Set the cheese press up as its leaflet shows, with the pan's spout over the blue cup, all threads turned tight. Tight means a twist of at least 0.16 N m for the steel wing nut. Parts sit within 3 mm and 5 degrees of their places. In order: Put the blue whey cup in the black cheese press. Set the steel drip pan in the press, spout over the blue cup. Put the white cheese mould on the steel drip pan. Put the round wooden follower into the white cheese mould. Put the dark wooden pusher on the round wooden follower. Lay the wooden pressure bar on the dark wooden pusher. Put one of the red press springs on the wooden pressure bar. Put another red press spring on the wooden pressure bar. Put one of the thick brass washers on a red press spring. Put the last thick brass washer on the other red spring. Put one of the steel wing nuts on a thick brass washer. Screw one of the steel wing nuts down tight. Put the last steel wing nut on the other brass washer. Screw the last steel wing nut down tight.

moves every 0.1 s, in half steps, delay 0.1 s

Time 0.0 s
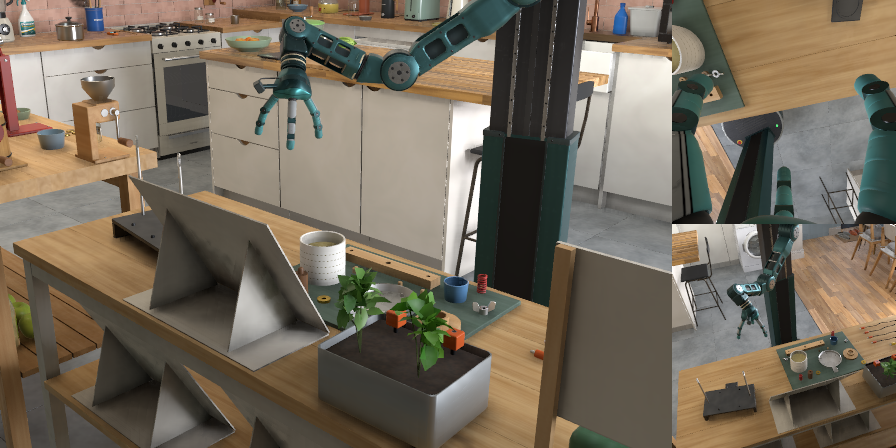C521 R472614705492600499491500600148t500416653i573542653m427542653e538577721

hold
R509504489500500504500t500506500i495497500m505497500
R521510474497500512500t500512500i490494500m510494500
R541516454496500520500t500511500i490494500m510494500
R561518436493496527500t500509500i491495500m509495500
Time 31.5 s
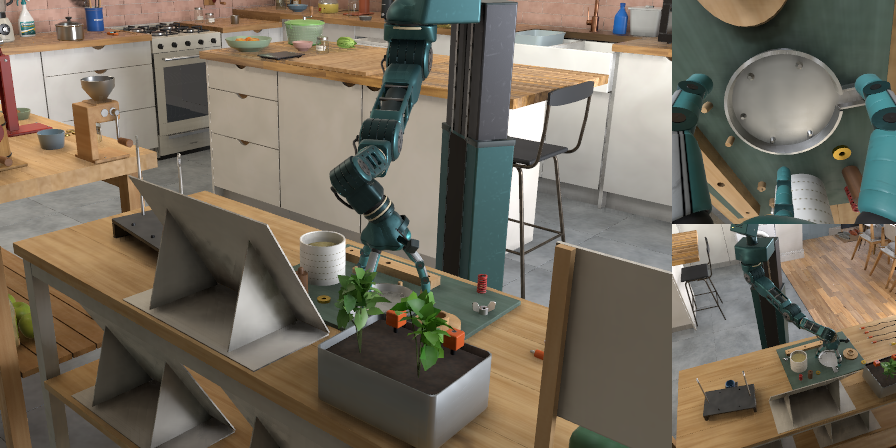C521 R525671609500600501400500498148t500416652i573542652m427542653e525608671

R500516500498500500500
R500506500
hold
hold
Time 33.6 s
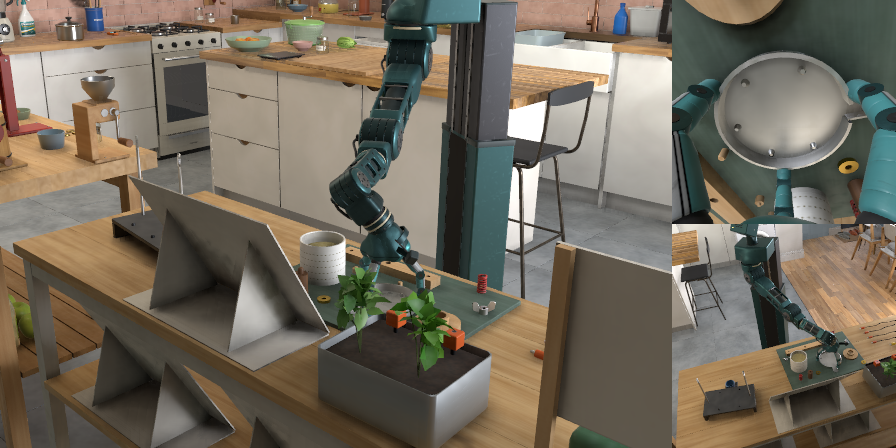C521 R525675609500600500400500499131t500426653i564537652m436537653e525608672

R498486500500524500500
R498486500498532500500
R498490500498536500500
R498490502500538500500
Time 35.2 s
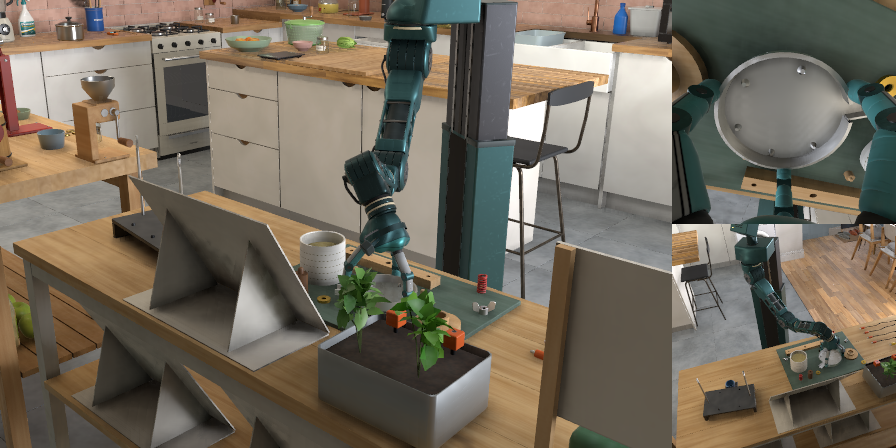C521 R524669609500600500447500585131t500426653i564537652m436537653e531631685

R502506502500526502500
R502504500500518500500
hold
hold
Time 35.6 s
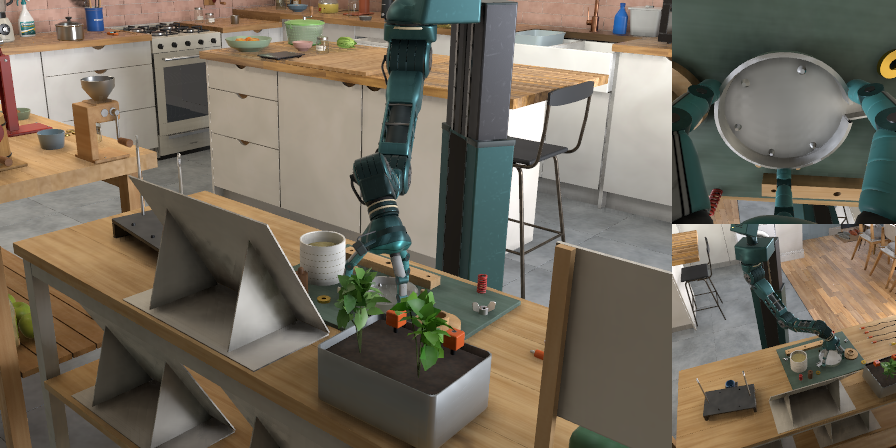C521 R525671609500600500463500593131t500426653i564537652m436537653e532633687

hold
R500506502
R500512502
R500516502
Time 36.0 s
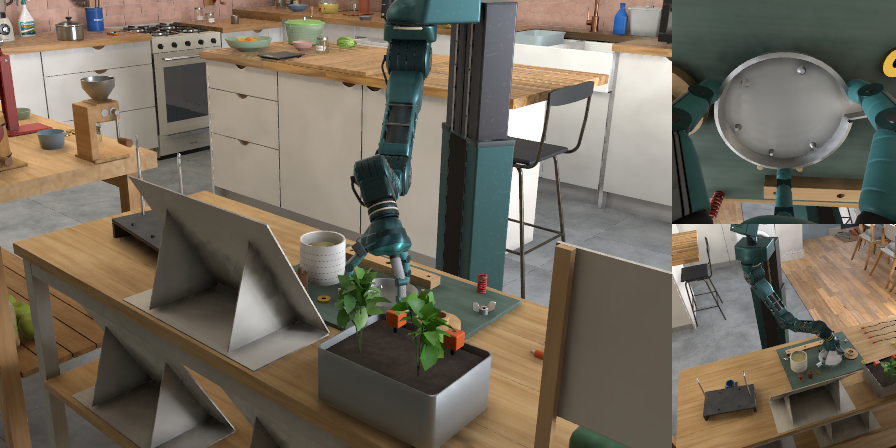C521 R525673609500600500463500593131t500426653i564537652m436537653e532633687

R498514500
hold
R500502502
hold
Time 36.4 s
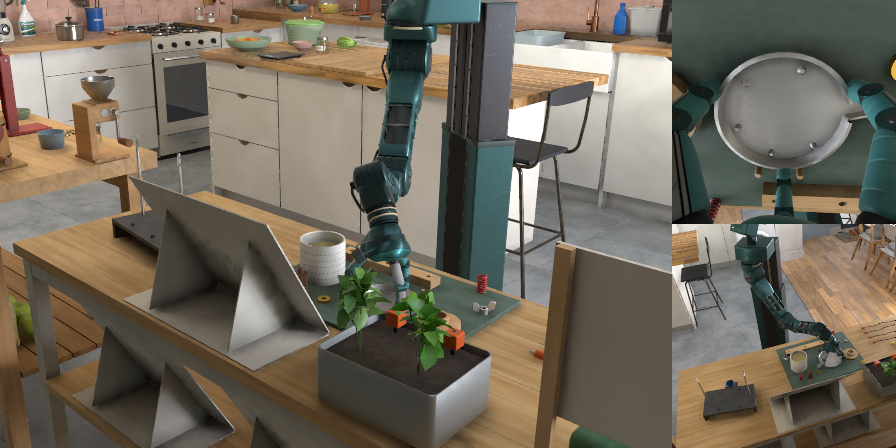C521 R525675609500600500463500593131t500425653i564537652m436537653e532634687

hold
R500500500t500511502i482491502m515491502
Rt500504501i494497501m505497501
Rt500499500i501500500m499500500
Rt500499500i501501500m499501500
Rt500498500i501501500m499501500
Rt500498500i502501500m498501500
Rt500495500i505503500m495503500
Rt500494500i505503500m494503500
Rt500496500m496502500
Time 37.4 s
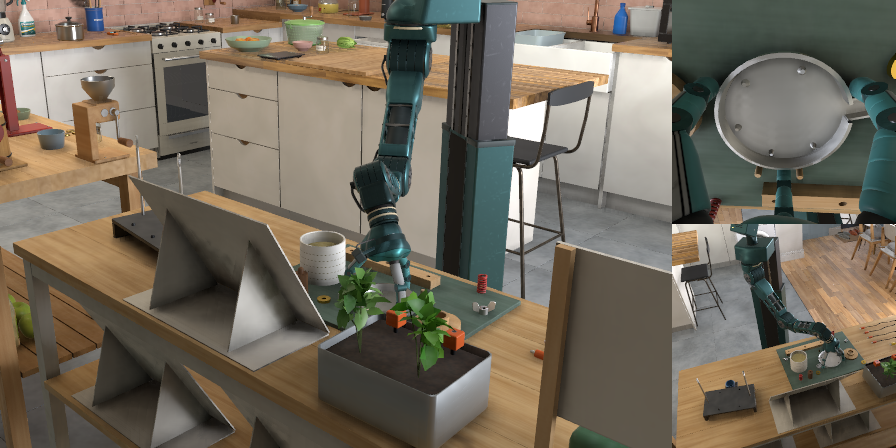C521 R525675609500600500463500593146t500419653i570541652m430541652e532634688

hold
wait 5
R500492500e500492500
R500476500e500476500
R500458500e500460500
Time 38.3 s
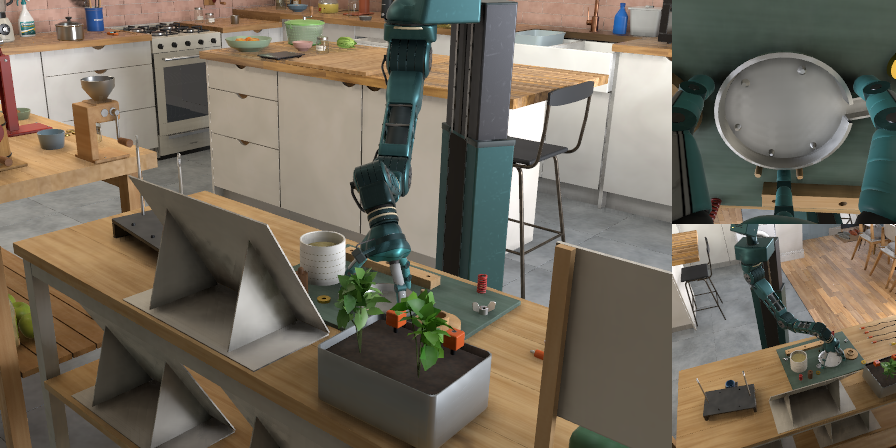C521 R525673609500600500463500593148t500417653i572541652m428541652e532632687

R500446502e500452498
R500444502e498452498
R500450500e498454498
R500456500e500456498
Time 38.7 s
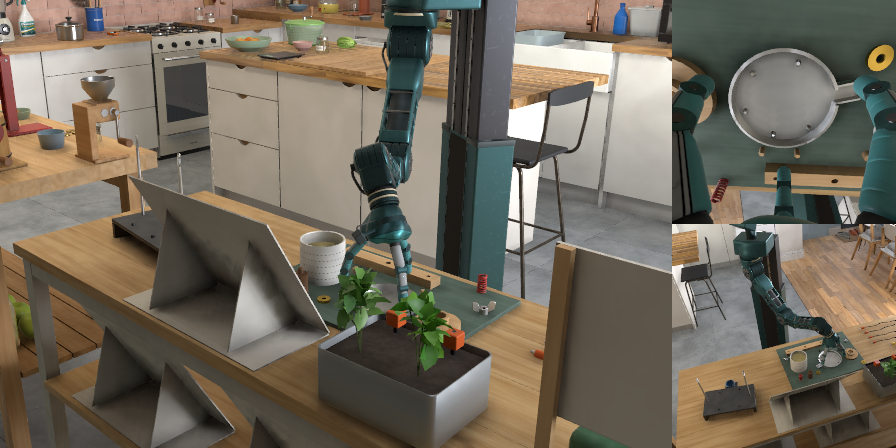C521 R525662609500600500463500593148t500417653i572541652m428541652e532622687

R500460500e500456500
R500468500e500458502
R500482500e500472502
hold
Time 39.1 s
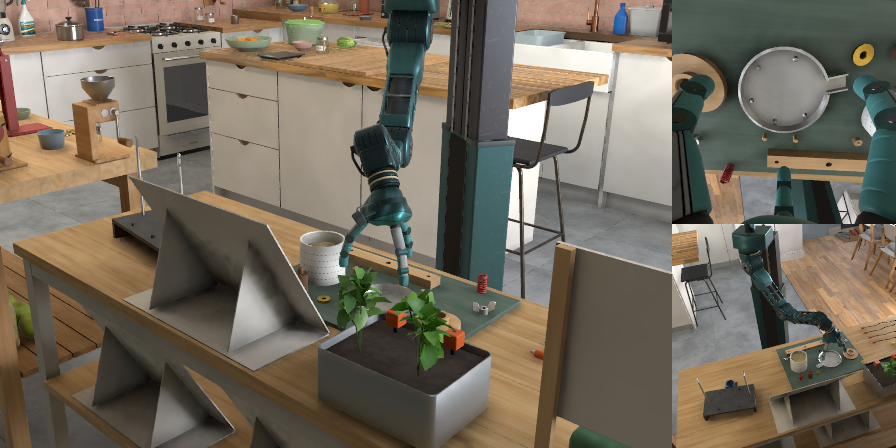C521 R525655609500600500463500593148t500417653i572541652m428541652e532614688

hold
hold
hold
R500492500496494500500t500499500i501501501m499501500
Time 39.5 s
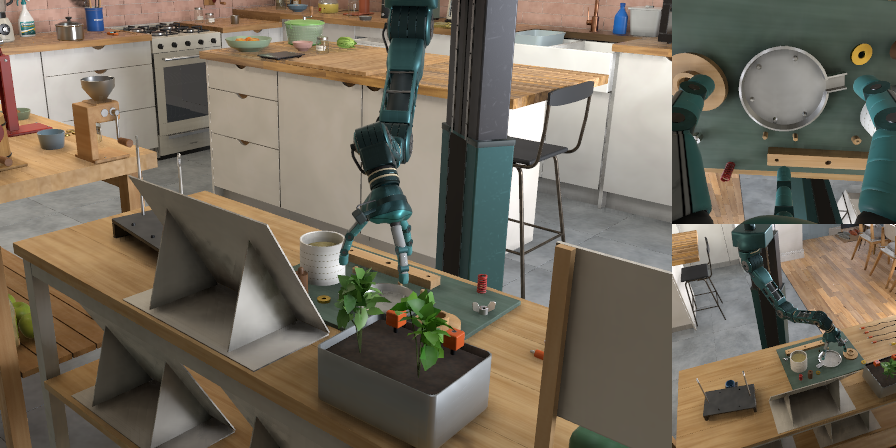C521 R525655609500600500463500593148t500417653i572541652m428541652e532614688

R500486502490488501500
R500486504481484504500t500499500
R502488504475482505500
R502488504473480507500
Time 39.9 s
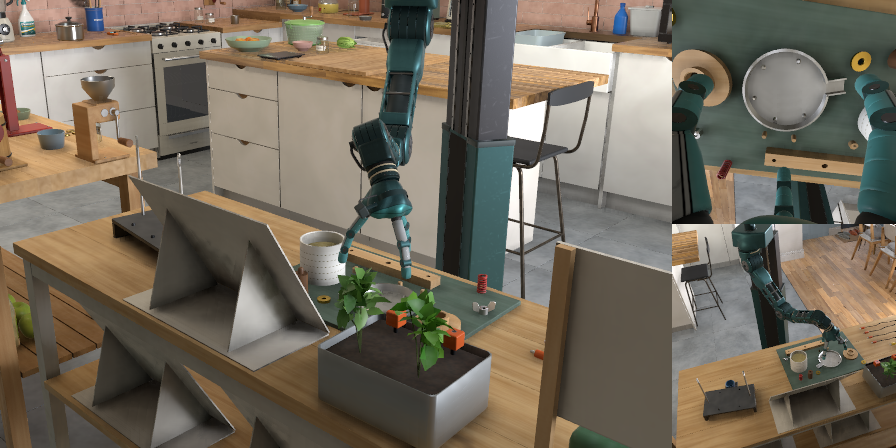C521 R525652609498599490455508589148t500416653i573542653m427542652e532618692

R502490504471480509500
R502490504469480511500
R502492504471480511500
R500490502473478511500
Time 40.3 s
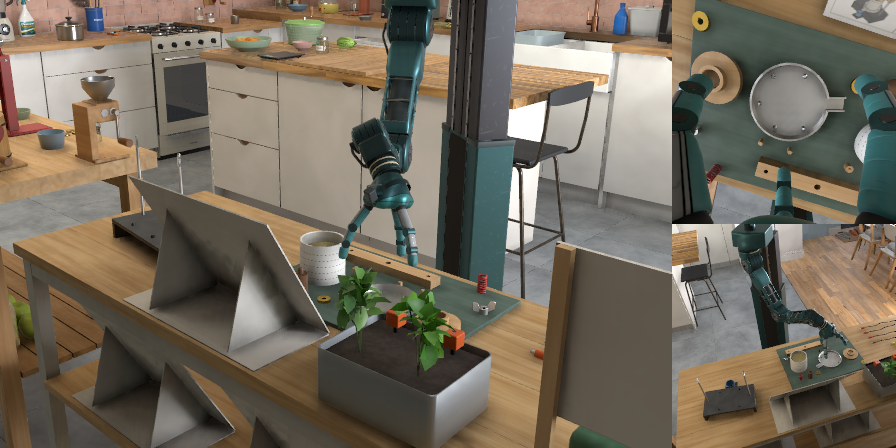C521 R525650609495595468441523577148t500416653i573542653m427542652e534625701

R500490502478476514500
R500488500488472515500
R502486498500470514500
R500486498513472510500
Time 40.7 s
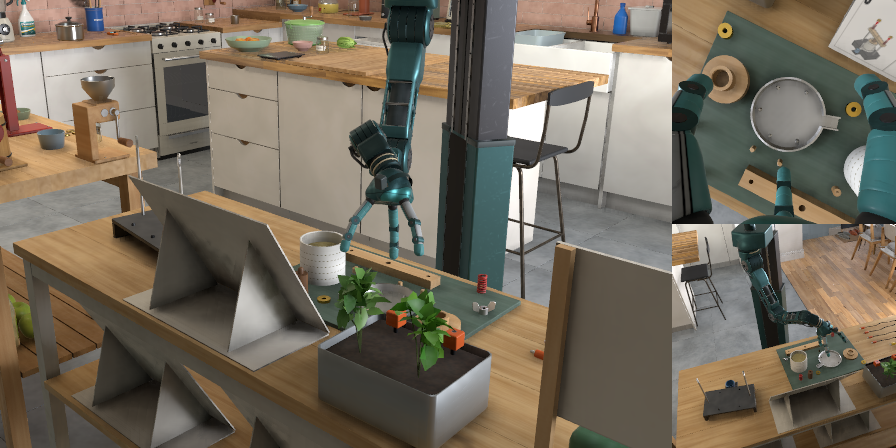C521 R525648609493589455425525562148t500416653i573542653m427542652e533626703

R498488496523474507500
R498488496530478505500
R498488496534480502500
R498488498534480500500
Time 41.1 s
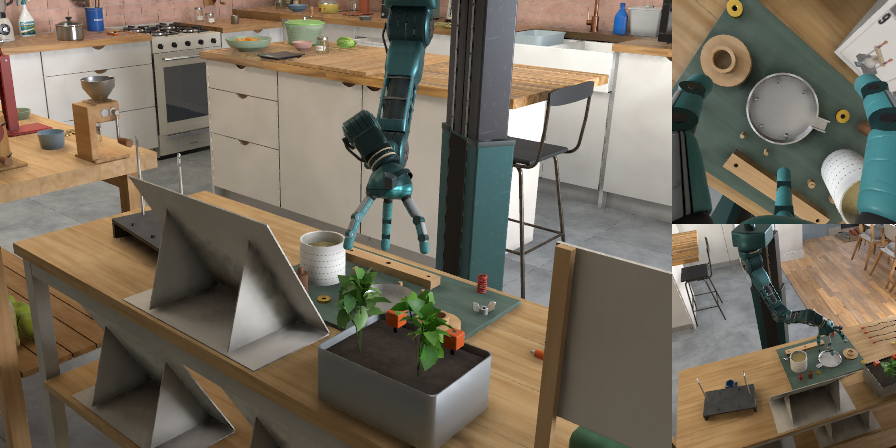C521 R525645609495595470414512550148t500416653i573542653m427542652e529617691

R498486498532480500500
R500486498530482499500
R498484498527482497500
R498484498518484498500
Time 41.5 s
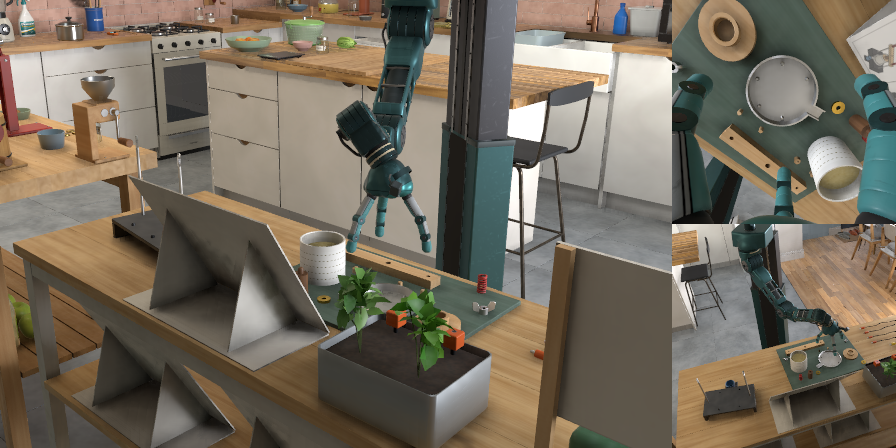C521 R525643609499600492408502539148t500416653i573542653m427542652e526603680

R498486498512488499500
R500492500506492499500
hold
hold
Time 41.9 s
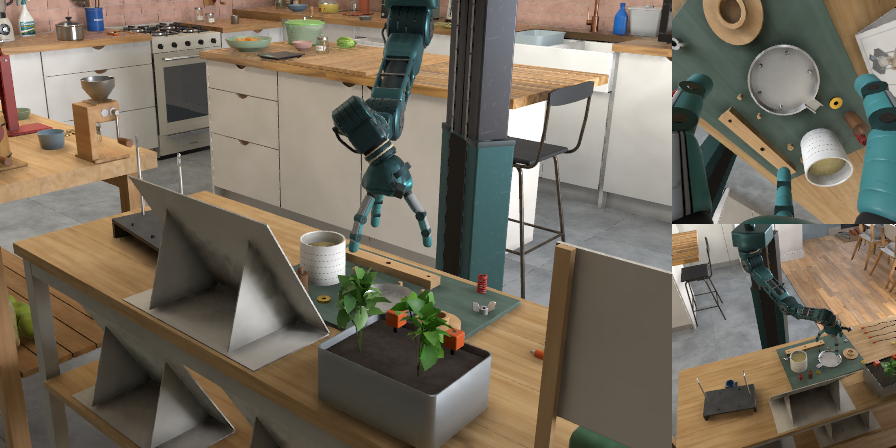C521 R525641609500600500405500531148t500416653i573542653m427542652e525597676

hold
R500504500
R500516500e500518500
R500534500e500536500
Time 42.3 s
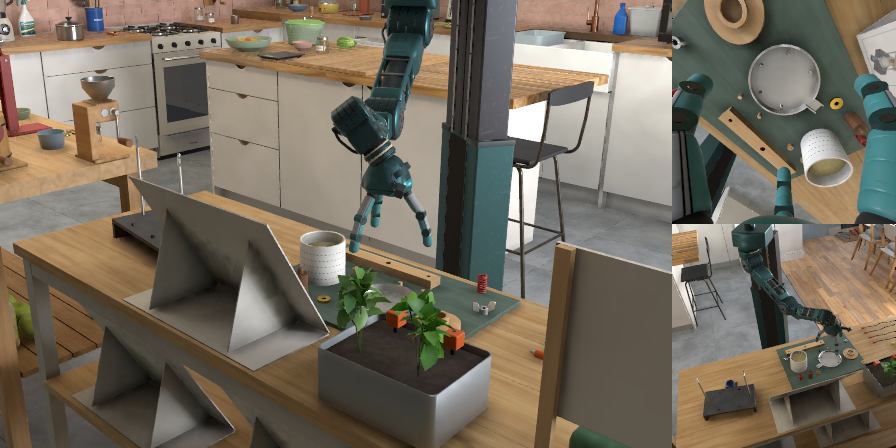C521 R525642609500600500405500531148t500416653i573542653m427542652e526598676

R500548500e500548500
R500554500e502550502
R500552500e502548502
R500546500e500546500
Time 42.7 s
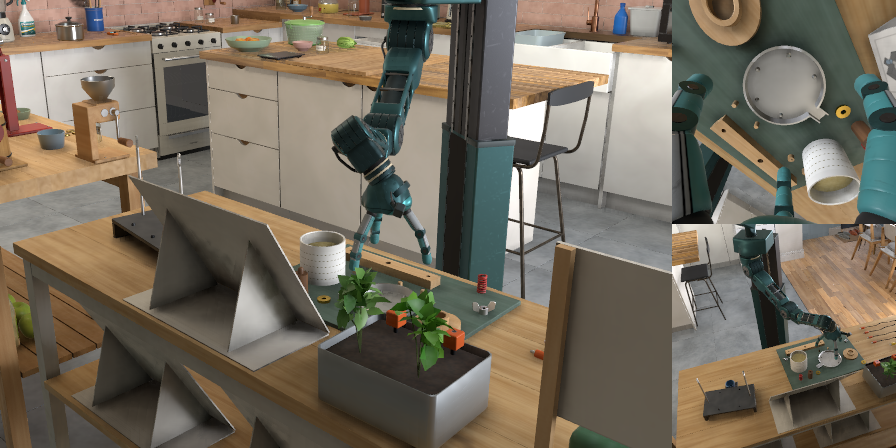C521 R525653609500600500405500531148t500416653i573542653m427542652e526608676

R500542500e500544500
R500538500e500544500
R500524500e500534498
Re500516500
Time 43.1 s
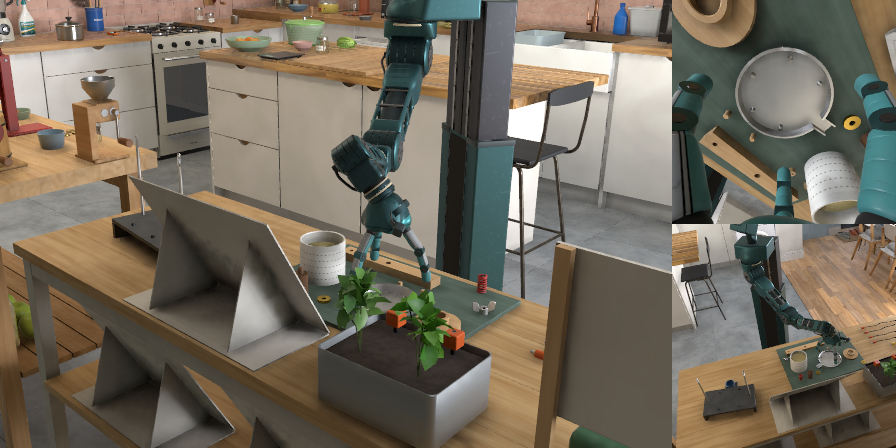C521 R525661609500600500405500532148t500416653i573542653m427542652e526617676

hold
hold
hold
hold
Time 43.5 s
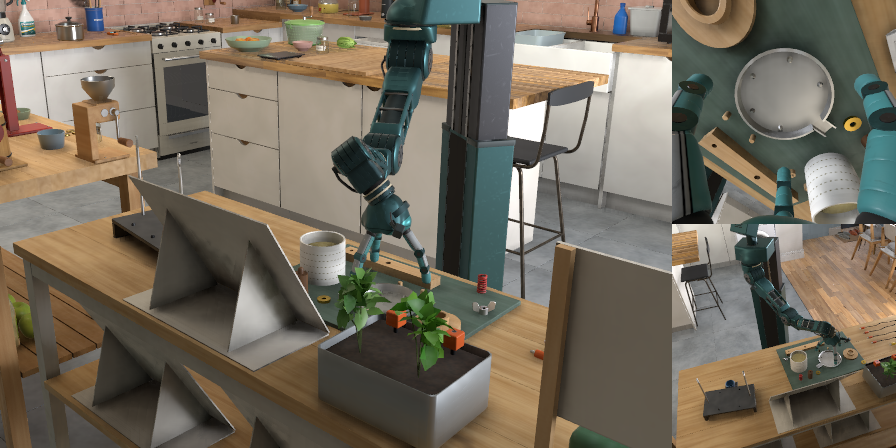C521 R525660609500600500405500532148t500416653i573542653m427542652e525617676

R498520500
R498538502
R500552502500498500500
R500554500
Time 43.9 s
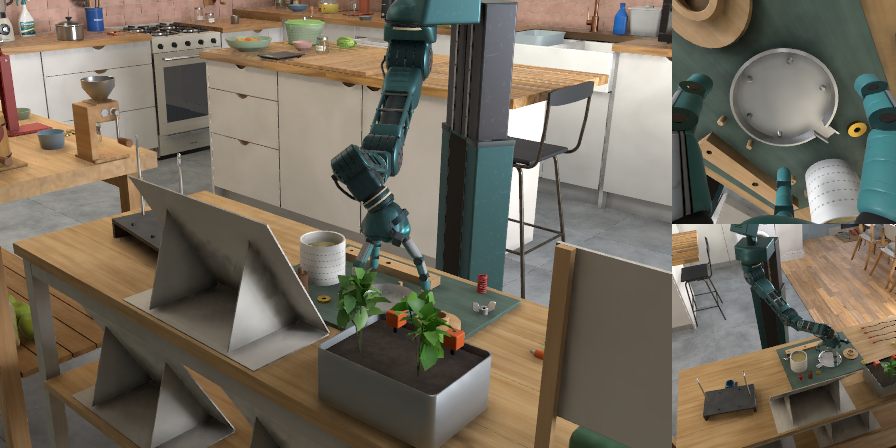C521 R525667609500600500405500531148t500416653i573542653m427542652e526619677

R500546500
R500534500
R500518500500500502500
hold
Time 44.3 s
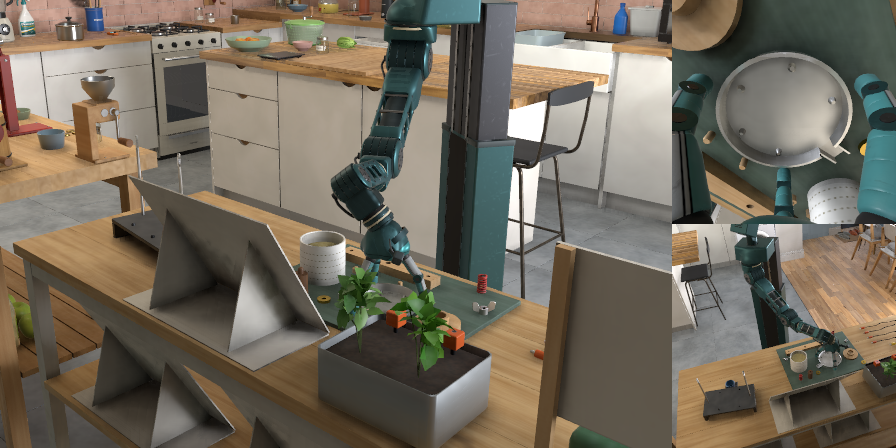C521 R525675609500600500405500531148t500416653i573542653m427542652e526620677

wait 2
Rt500505500i496498500m505497500
hold
Rt500505500
Rt500503500i497498499m504498500
Rt500503500m504498500
Ri497498500m504498500
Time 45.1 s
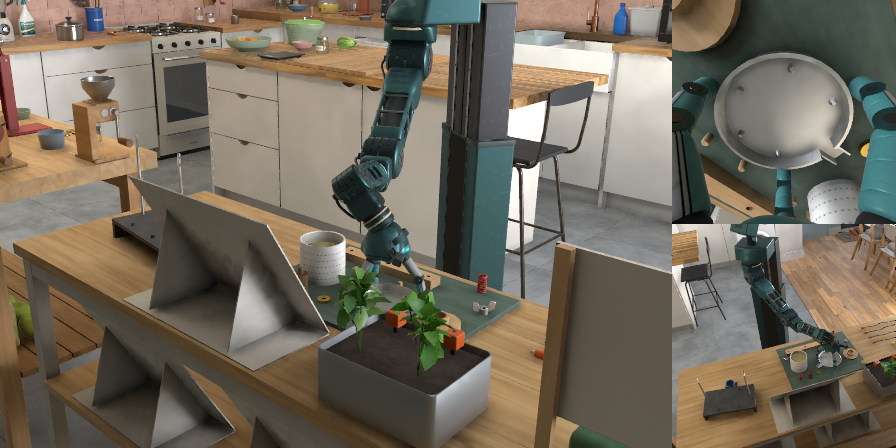C521 R525675609500600500405500531136t500423653i566538653m435537652e526620678

Rt500503500i496498500m504498500
Rt500498500i496498500m499500500
Rt500499500i499500500m501499500
Rt500506501i493496502m509494502
Rt500513502i484491503m518490503
Rt500517502i478488503m523487502
hold
Rm522487502
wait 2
R500496500
R500484500e498480500
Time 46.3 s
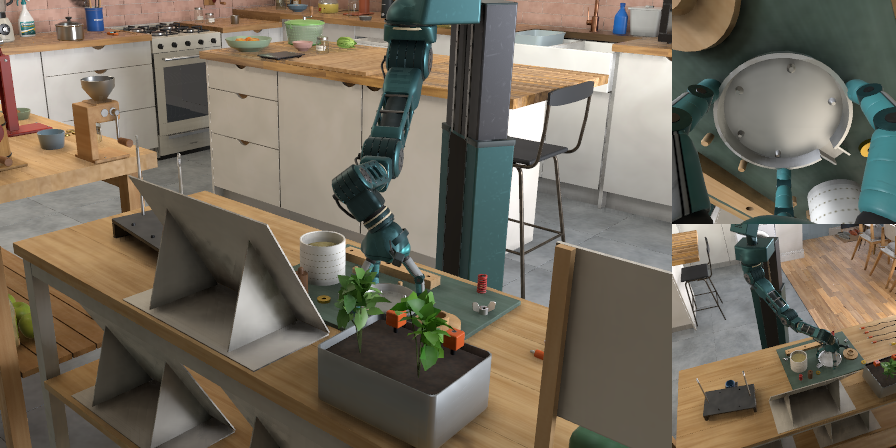C521 R525674609500600500405499531131t500425653i564537653m436537653e526620678

R500466500e498462500
R500450500e498452500
R500442502e498454500
R500442502e498454500
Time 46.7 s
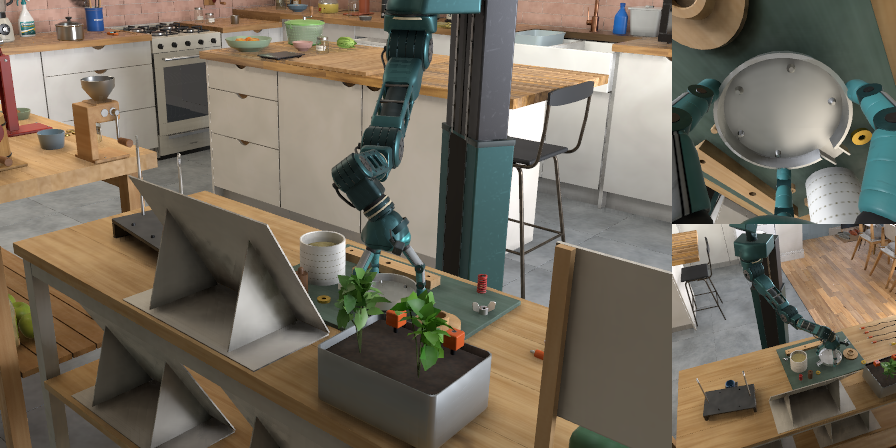C521 R525665609500600500405500531131t500425653i564537653m436537653e526611678

R500448500e498454500
R500454500e500454500
R500460500e500454500
R500474502e500462500
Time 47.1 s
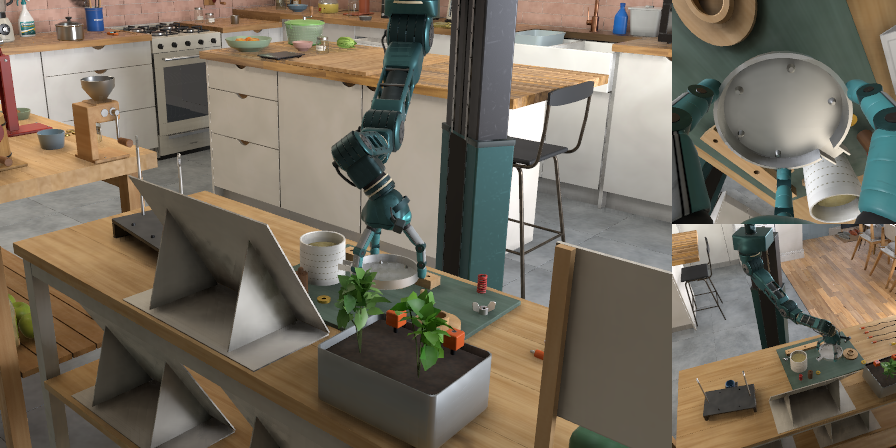C521 R524656609500600500405500531131t500425653i564537653m436537653e526602678

R500490502e500484500
hold
hold
hold
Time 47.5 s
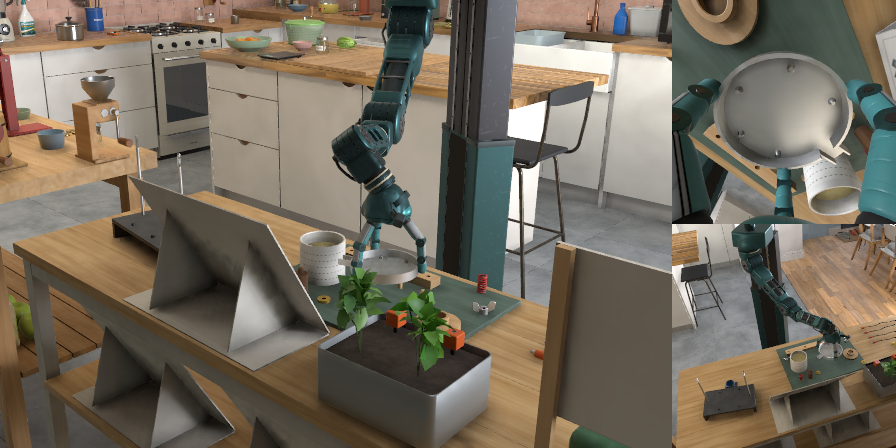C521 R524655609500600500405500531131t500425653i564537653m436537653e526600678

hold
R495476506500508500500
R485458512500516500500
R465452528500524500500
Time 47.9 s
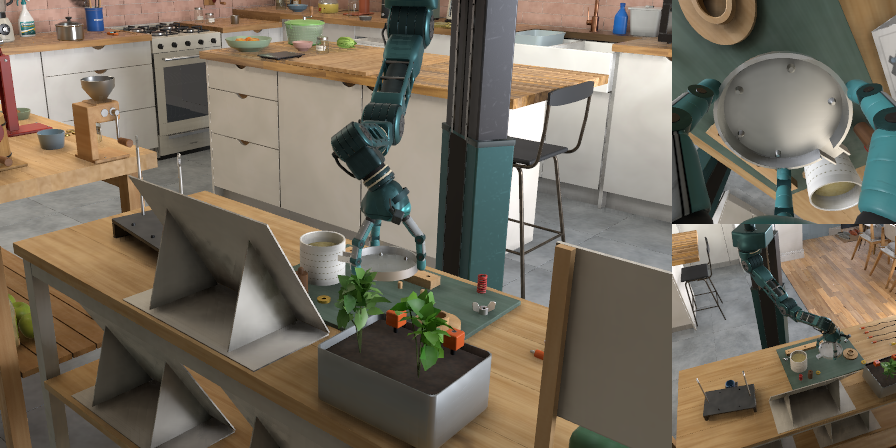C521 R523651610500600500407500536131t500425653i564537653m436537653e526601679

R447456544500532500500i479490502m523488502
R435468559500536500500i479490502m523488502
R432478565502538500500i479490502m523488502
R434486569502538500500i479490502m523488502
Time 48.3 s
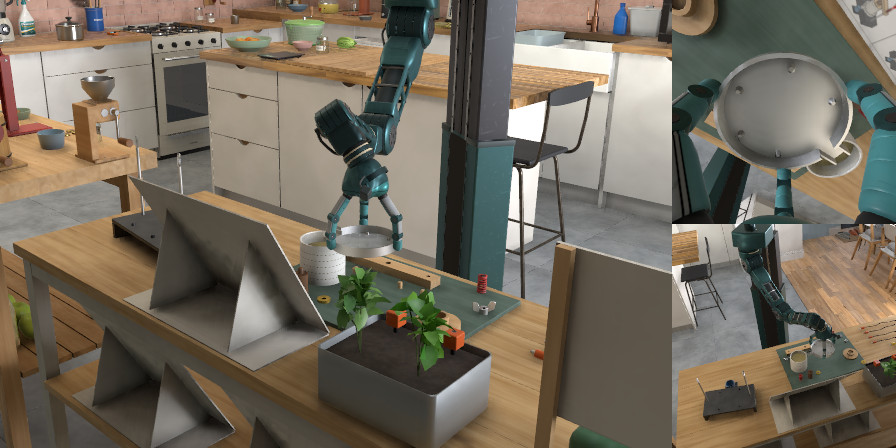C521 R511644621500600500418500558131t500425653i564537653m436537653e521610688

R436490567500538500500i479490502m523488502
R438496570500538500500i479490502m523488502
R440500570502538500500i479490502m523488502
R440502572502538500500i479490502m523488502
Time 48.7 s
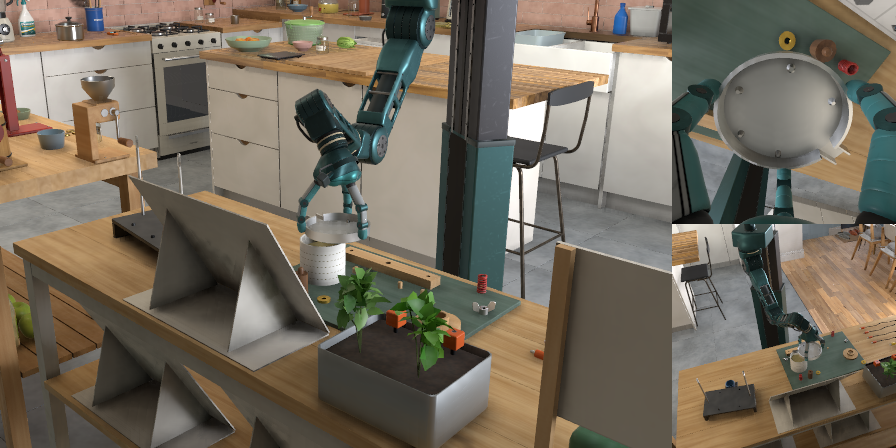C521 R498643636500600500438500578131t500425653i564537653m436537653e516618698

R440502570502538500500i479490502m523488502
R442502570502538502500i479490502m523489502
R442502570502538502500i479490502m523489502
R442504570500538500500i479490502m523489502
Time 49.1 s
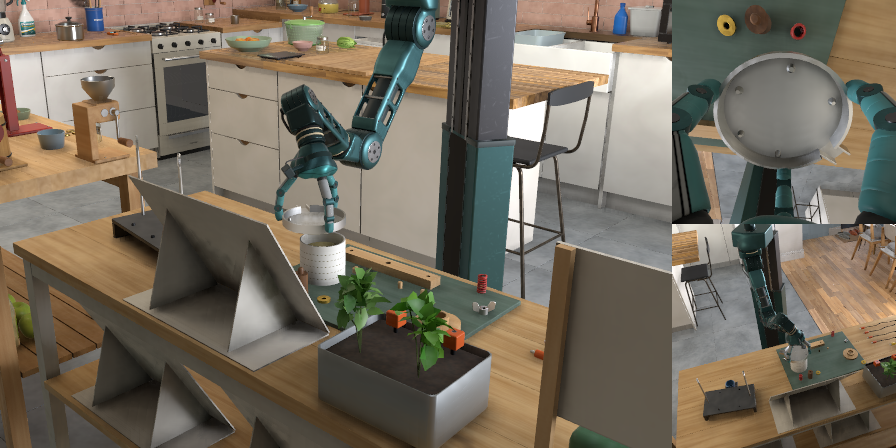C521 R485644650500600501462499593131t500425653i564537653m436537653e514623708

R442506568500538500500i479490502m523489502
R440506570500538500500i479490502m523489502
R440506570502538500500i479490502m523489502
R440504568502538500500i479490502m523489502
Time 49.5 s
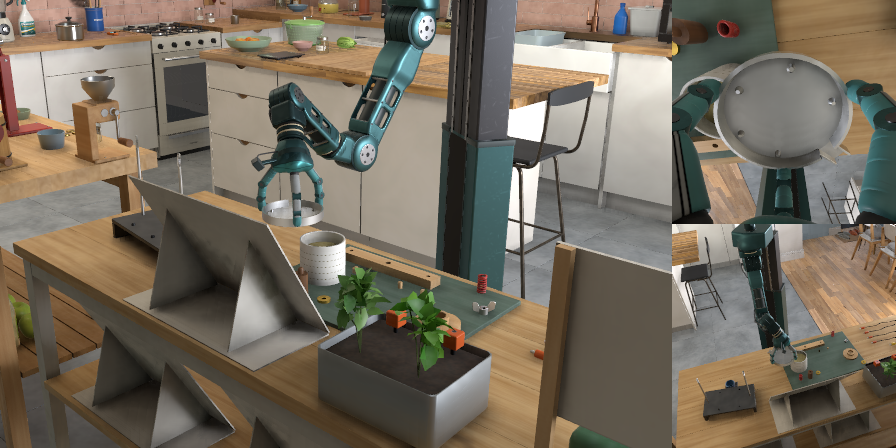C521 R473645665500600500489500599131t500425653i564537653m436537653e511626717

R440504568502538500500i479490502m523489502
R436504567500538502500i479491502m523489502
R432504567500538502500i479491502m523489502
R430504567500536500500i479491502m523489502
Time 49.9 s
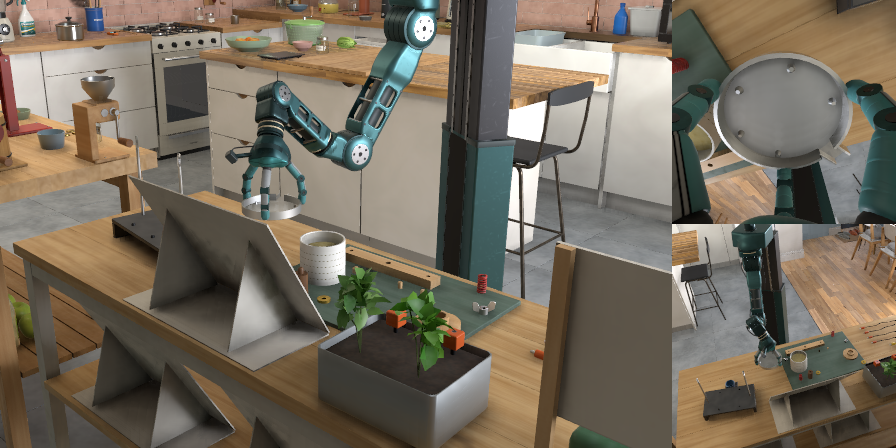C521 R459647679500600500517500598131t500425653i564537653m436537653e508627724

R424504566502536500500i479491502m523489502
R418502565502538500500i479491502m523489502
R414498563500538502500i479491502m523489502
R409496558500534502500i479491502m523489502
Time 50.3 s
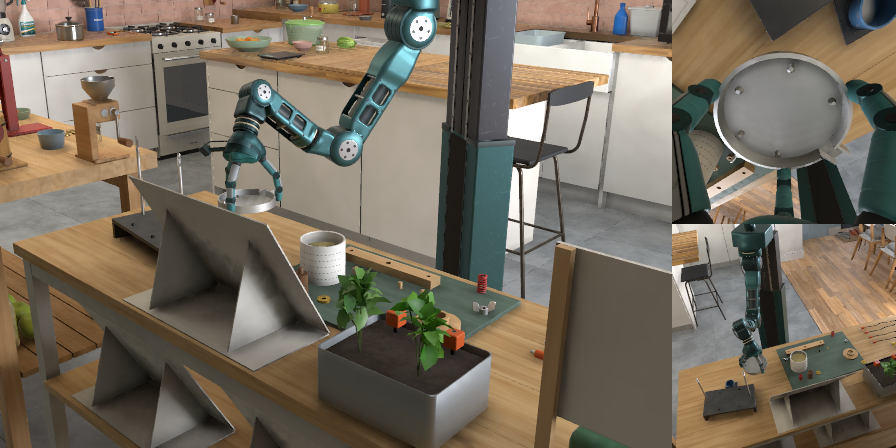C521 R442648693501600500543499590131t500425653i564537653m436537653e501625730

R404492552502532502500i479491502m523489502
R399488541502528500500i479491502m523489502
R396484531500524502500i479491502m524489502
R394480516500520502500i479491502m524489502
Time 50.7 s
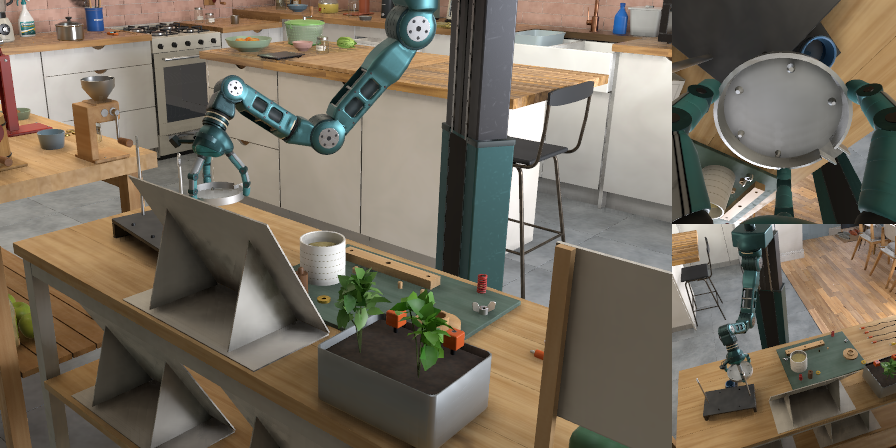C521 R421646702501600500561499579131t500425653i564537653m436537653e489616732

R393476502500516502500i479491502m524489502
R399470487500510502500i479491502m524489502
R406470477500506502500i479491502m524489502
R430474474i479491502m524490502
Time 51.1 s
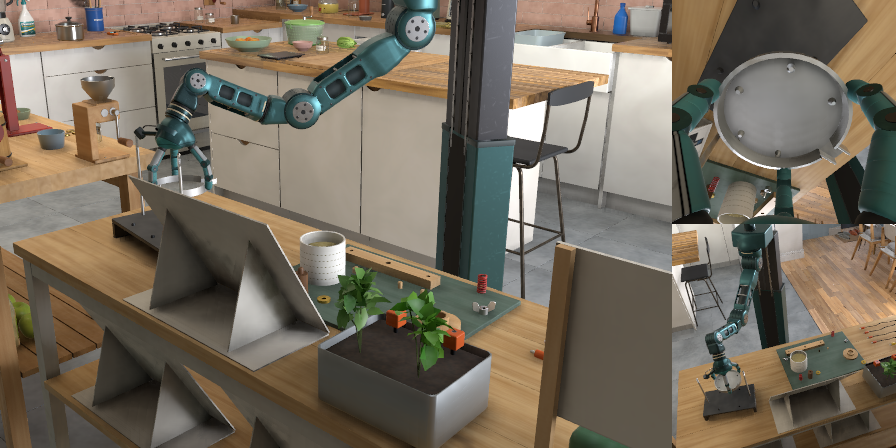C521 R400641701502600500568498573131t500425653i564537653m436537653e474596730

R454480477i479491502m524490502
R479488486500500504500i479491502m524490502
R493494491i479491502m524490502
R500498496i479492502m524490502
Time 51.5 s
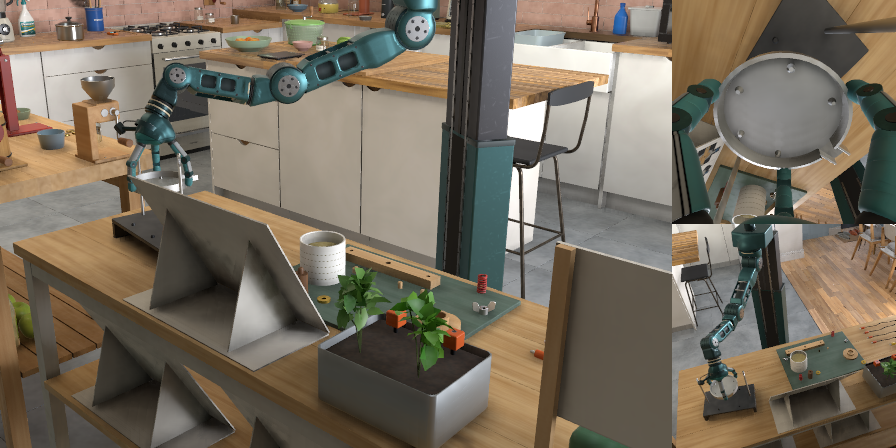C521 R394639699501600500569499573131t500425653i564537653m436537653e469586728

Ri479492502m524490502
Ri479492502m524490502
R500508500i479492502m524490502e500508500
R500522500i479492502m524490502e500522500
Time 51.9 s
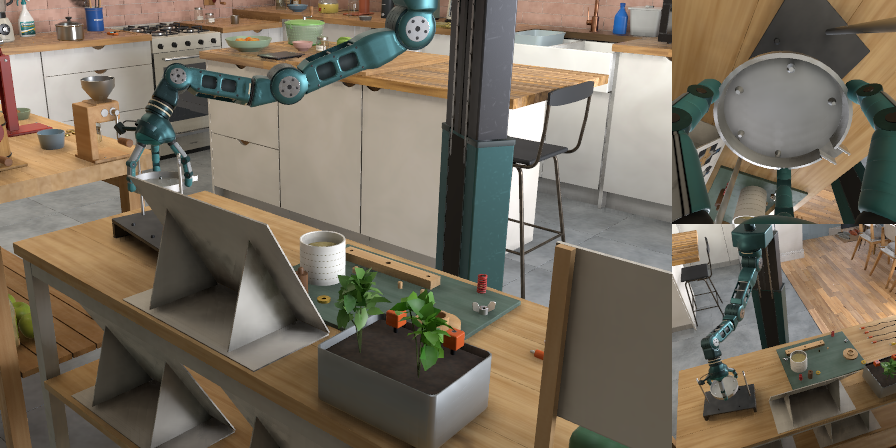C521 R394640698500600500569500573131t500425653i564537653m436537653e469587728

R502538500i479492502m524490502e500536500
R500546500i479492502m524490502e500540500
R500546500t500516502i479492502m524490502e500540500
R500540500i479492502m524490502e500538500
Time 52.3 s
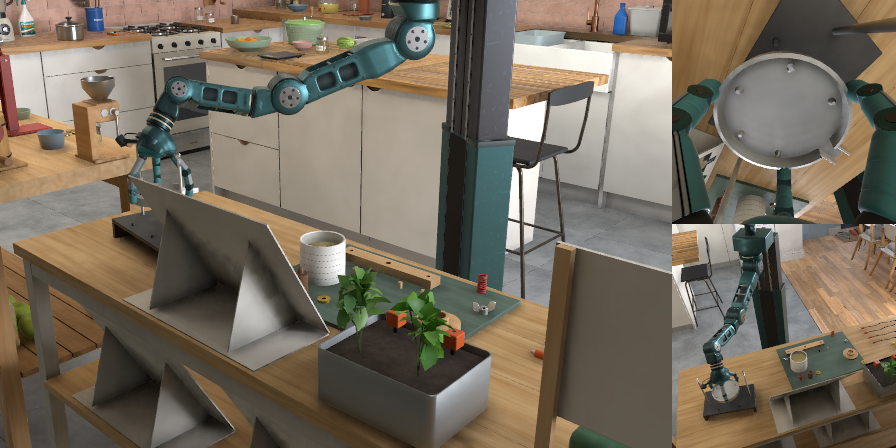C521 R394649698500600500569499573131t500425653i564537653m436537653e469595728

R502534500i479492502m524490502e500538500
R502532500i479492502m524490502e500536500
R500532500i479492502m524490502e498534500
R500528500i479492502m524490502e498536500
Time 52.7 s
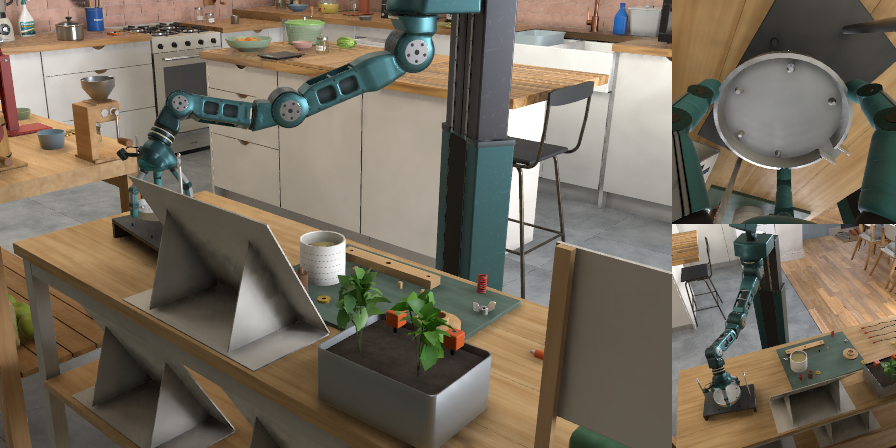C521 R394657698500600500569499573131t500425653i564537653m436537653e469603728

R500514500i479492502m524490502e498528500
Ri479492502m524490502
Ri479492502m524490502
Ri479492502m524490502
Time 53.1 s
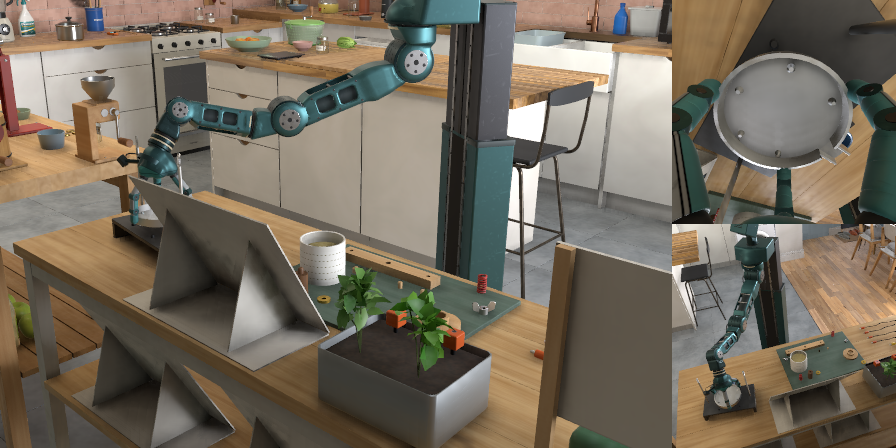C521 R394659698500600500569500573131t500425653i564537653m436537653e469606728

Ri479492502m524490502
Ri479493502m524491502
R502506500i479493502m524491502
R504512500i479493502m524491502
R502518500i479493502m524491502
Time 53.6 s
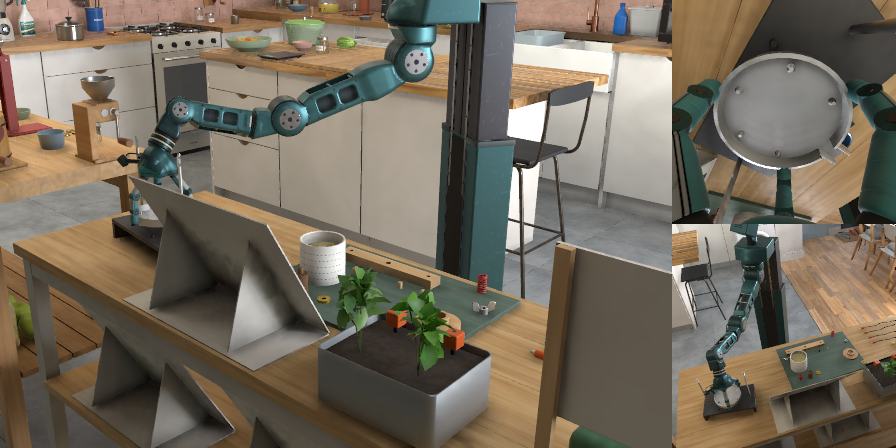C521 R394660698501600500569499573131t500425653i564537653m436537653e470607728

R502522500i479493502m525491502
R502520500i479493502m525491502
R500516500i478493502m525491502
Ri478493502m525491502
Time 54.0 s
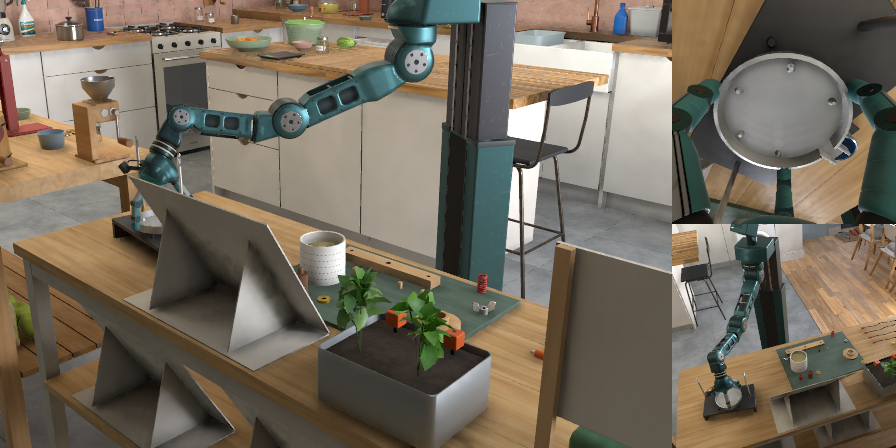C521 R394664698501600500569499573131t500425653i564537653m436537653e470608728

Ri478493502m525491502
R502502500i478493502m525491502
Ri478493502m525491502
Ri478493502m525491502
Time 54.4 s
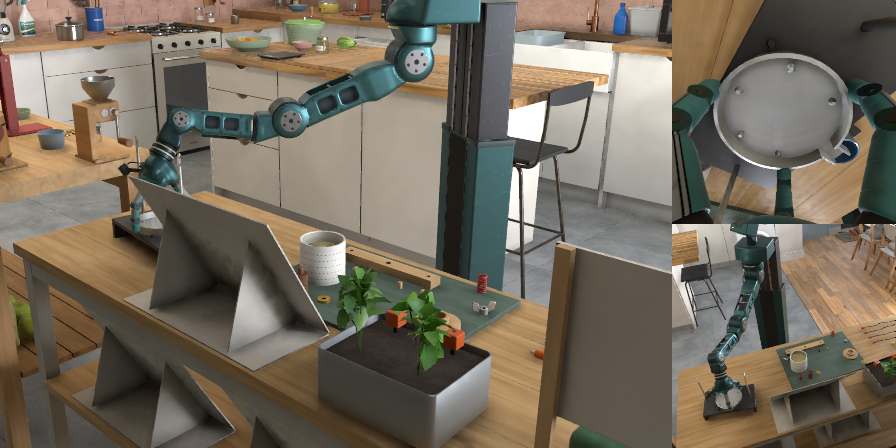C521 R394665698500600500569500573131t500425653i564537653m436537653e470608728

Rt500513502i482494502m521492502
Rt500505501i492498501m509497501
Rt500499500i501500500m499500500
R500502500t500499500
Rt500499500i501501500m499501500
Rt500498500i502501500m498501500
Rt500496500i504502500m496502500
Rt500494500i506503500m494504500
Rt500496500
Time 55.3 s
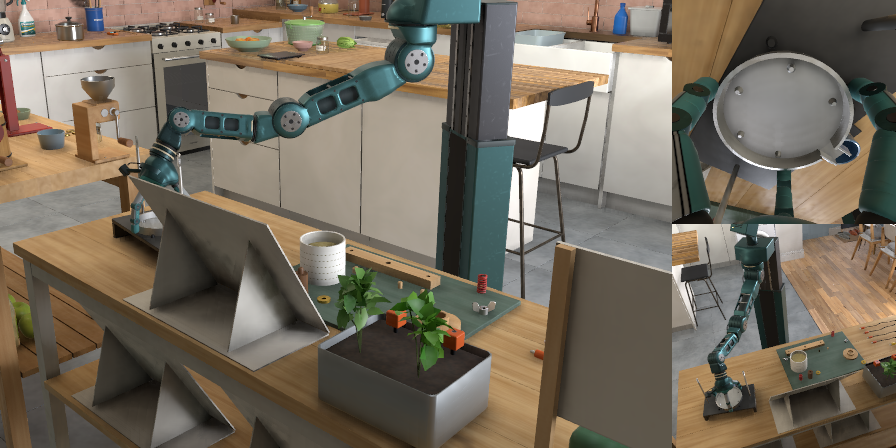C521 R394665698500600500569499573142t500420652i568539652m432539652e470608728

hold
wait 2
R500498500t500503500i498499500m502499500
R500482500t500509500i494496500m507496500
R502460500t500512500i490494500m511494500
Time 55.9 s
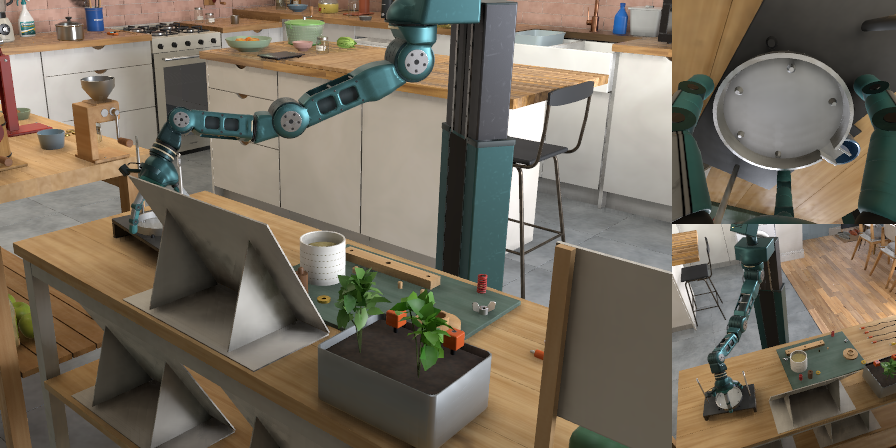C521 R394665698500600500569499573147t500418653i571541653m429541652e470608728

R511432493500498500500t500510500i491495500m509495500
R522414482500496500500t500501501i496498502m504498502
R533406472500494502500t500494500i500500499m501499500
R544408463500492502500t500499500i498499500m501499500
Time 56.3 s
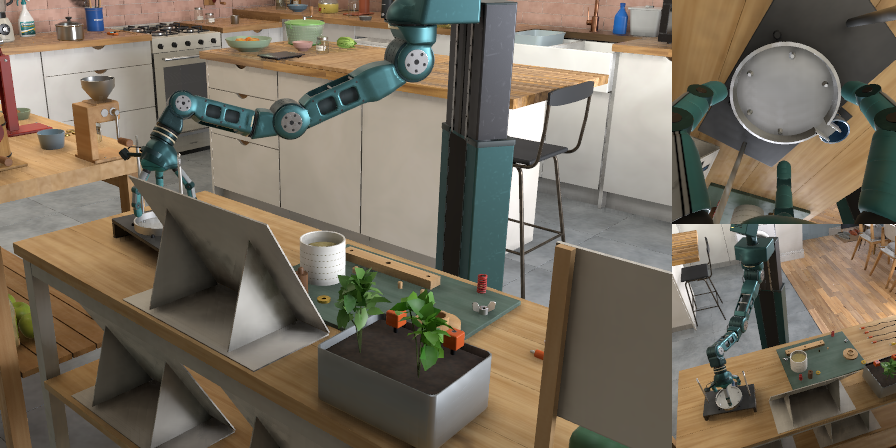C521 R397650696500600500567500574127t500428653i562536653m438536653e471609726

R555416456498490504500t500503499i498499499
R564422451497488506500t500506500
R572432448495486508500t500506501i493496501m507496501
R578440446493486511500t500500499i500500499m500500499
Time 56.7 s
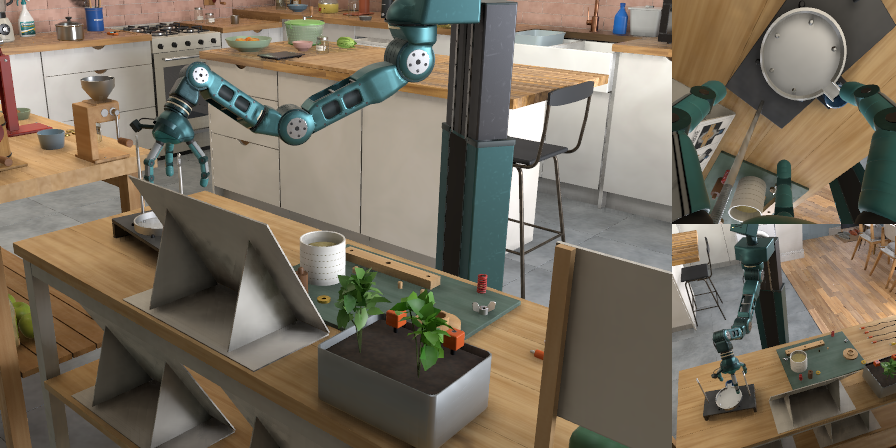C521 R409632687495600498561505579123t500430653i560535653m440535653e475613720

R585454445488484517500t500502500i496498500m504498500
R589464445486484521500t500499499i503502499m497502499
R590476448483484522500
R588484451479484524500
